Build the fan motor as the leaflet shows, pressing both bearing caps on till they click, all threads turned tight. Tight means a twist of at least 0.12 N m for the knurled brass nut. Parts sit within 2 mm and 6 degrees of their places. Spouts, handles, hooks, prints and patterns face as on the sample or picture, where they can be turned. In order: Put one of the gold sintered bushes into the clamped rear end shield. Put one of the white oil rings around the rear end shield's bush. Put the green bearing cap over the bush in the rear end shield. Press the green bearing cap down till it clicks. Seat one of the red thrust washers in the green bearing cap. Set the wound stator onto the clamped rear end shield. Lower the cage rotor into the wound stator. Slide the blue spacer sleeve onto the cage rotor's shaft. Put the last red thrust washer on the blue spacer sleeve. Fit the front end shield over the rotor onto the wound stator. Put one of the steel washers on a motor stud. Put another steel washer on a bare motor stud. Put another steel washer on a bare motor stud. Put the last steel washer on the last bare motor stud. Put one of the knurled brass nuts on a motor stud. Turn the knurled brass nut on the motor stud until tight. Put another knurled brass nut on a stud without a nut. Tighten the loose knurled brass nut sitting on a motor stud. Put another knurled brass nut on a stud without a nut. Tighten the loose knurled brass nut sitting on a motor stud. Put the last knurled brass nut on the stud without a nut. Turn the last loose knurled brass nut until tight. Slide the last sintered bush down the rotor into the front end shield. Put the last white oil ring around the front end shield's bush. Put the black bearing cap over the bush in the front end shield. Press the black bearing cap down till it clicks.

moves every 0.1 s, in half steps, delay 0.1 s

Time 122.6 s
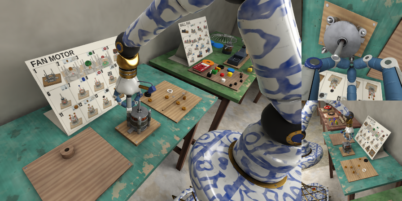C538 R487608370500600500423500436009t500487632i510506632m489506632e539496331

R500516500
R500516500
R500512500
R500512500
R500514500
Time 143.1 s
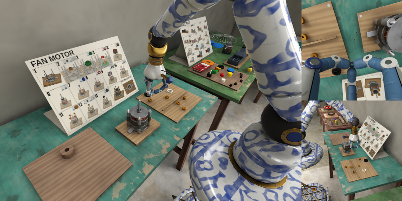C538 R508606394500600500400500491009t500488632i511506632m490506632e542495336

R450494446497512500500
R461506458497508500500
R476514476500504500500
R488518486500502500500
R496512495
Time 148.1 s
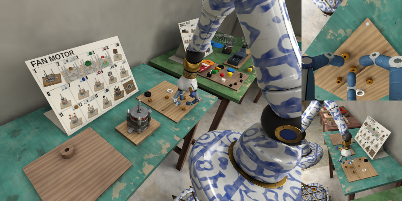C538 R550624403500600499411500545032t500476632i521512632m479512632e550496351

R514522505
R504512501
R500504500500502500500
R500500500
hold
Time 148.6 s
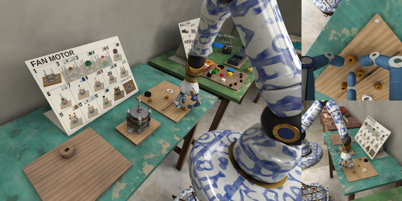C538 R552628403500600499412500547032t500476632i521512632m479512632e550499356

R500502500
R500516500
R502530501503500500500
R502528501
R500520500
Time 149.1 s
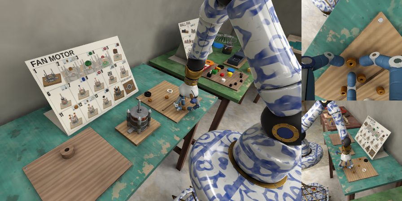C538 R552633404500600500412500547032t500476632i521512632m479512632e549501359

R500510500
hold
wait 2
Rt500506500i496498500m504498500
hold
Ri496498500m504498500
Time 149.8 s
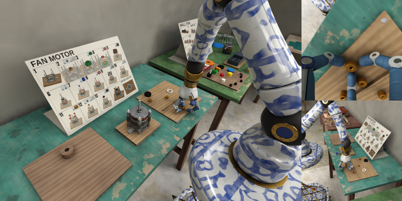C538 R552634404500600500412500547031t500477632i521512632m480511632e549502360

Rt500503500i496498500m504498500
Ri496498500m504498500
Rt500503500i496498500m504498500
Rt500503500i496498500m504497500
Rt500499500i500499500m501500500
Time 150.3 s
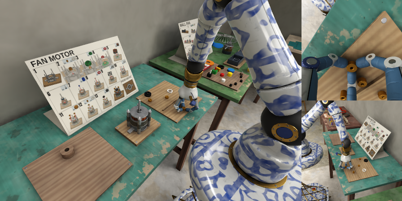C538 R552634404500600500412500547017t500484632i514509633m486508633e549502360

Rt500500499i497498498m503498498
Rt500503498i495497496m505497496
Rt500505497i493496495m507496495
hold
hold
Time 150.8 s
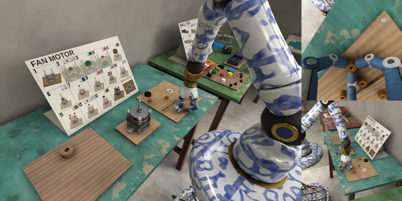C538 R552634403500600500412500547015t500484632i513507632m487507632e549502360

Ri494497497
hold
hold
R497486498
R491470496
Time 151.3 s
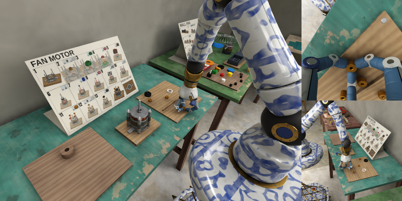C538 R552634403500600500412500547015t500484632i513507632m487507632e549502360

R476454488500498500500
R462446481
R446440472500498500500
R434436466498498499500e492474428
R429436462498498499500e493476429
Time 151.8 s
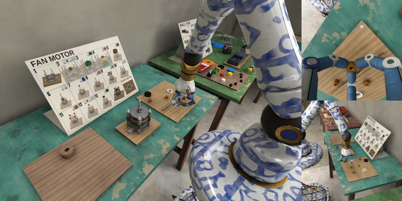C538 R542620398500600500411500546015t500484632i513507632m487507632e548494344

R426438463500496500500e500478437
R424442462
R423446460497498500500
R421448459497496500500
R419452458
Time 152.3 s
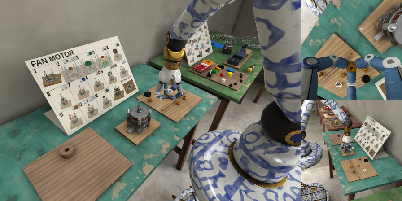C538 R524606389500600500410500544015t500484632i513507632m487507632e549490332

R415458457500496500500
R413464456
R415476457500496500500e474512474
R417490459499496502500e466518476
R428514464
